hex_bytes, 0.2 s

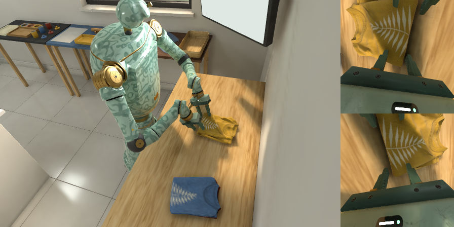R 81 975 837, 47 88 5, 83 -43 -35, 48. L 129 974 943, 28 88 -38, -83 42 37, 48. Base. Camera 1015, -6 71 70, 100 9 0

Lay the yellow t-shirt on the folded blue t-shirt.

7EB7EF8468057F28169137EB80F848800800800900800800800
